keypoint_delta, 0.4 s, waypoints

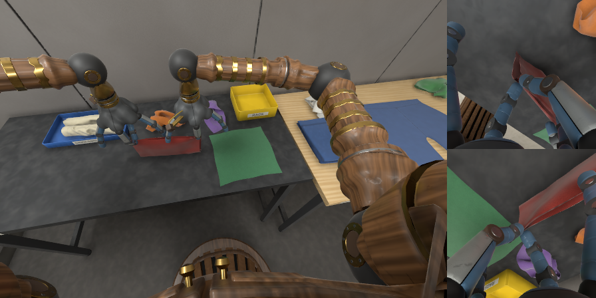R -103 526 451, 0 100 2, -24 -2 97, 0, tips 0 -8 180, 116 0 177, 1 10 180, -115 0 177. L -348 525 427, 0 100 1, -24 -1 97, 0, tips 0 8 179, 116 0 177, 0 -11 179, -115 0 177. Base. Head -10 54. Camera 656, 0 81 58, 100 0 0

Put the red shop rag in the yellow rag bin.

R511570399495499538496492537t500517490i501500499m499476485r500500500 L511568398495494537495500538t500484490i500500500m501522485r500500500 B500500500
